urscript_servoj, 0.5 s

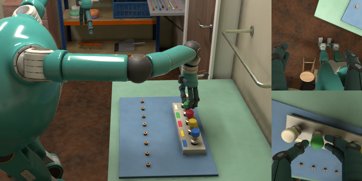R joints 100 52 -78 64 -86 84 -59, 625 -236 96, 0 0 -100, 3 -100 0, 36, tips 0 -27 146, 12 26 146, -12 26 147. L joints 126 86 -69 130 -55 97 -14, 323 207 313, 0 0 -100, 0 -100 0, 126, tips 0 75 145, 12 -74 147, -12 -74 147. Torso joints 431. Base. Camera -6 -1393 880, 29 82 -49, 94 -33 0
servoj([1.7466, 0.9105, -1.3542, 1.1094, -1.5013, 1.4697, -1.0264]) # right
rq_move(182) # right
set_thumb([0.000, -0.027, 0.146]) # right
set_index([0.012, 0.026, 0.146]) # right
set_middle([-0.012, 0.026, 0.147]) # right
servoj([2.2026, 1.5076, -1.2028, 2.2764, -0.9609, 1.6971, -0.2501]) # left
rq_move(0) # left
set_thumb([0.000, 0.075, 0.145]) # left
set_index([0.012, -0.074, 0.147]) # left
set_middle([-0.012, -0.074, 0.147]) # left
set_torso([0.431])
set_base([0.000, 0.000, 0.0000])

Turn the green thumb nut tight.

servoj([1.7327, 0.9118, -1.3275, 1.1176, -1.5222, 1.4850, -2.1128]) # right
